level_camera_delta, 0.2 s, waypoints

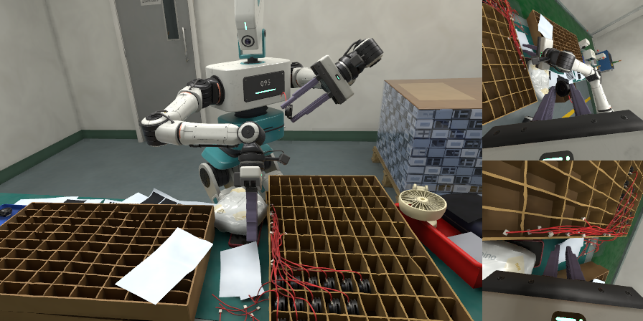R -2 490 635, -5 83 -56, -7 -56 -83, 16. L 122 242 854, -83 54 -14, -56 -81 18, 35. Camera 554, -2 41 91, 100 6 0

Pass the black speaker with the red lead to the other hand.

R484487493492507503500 L500500500500500500494
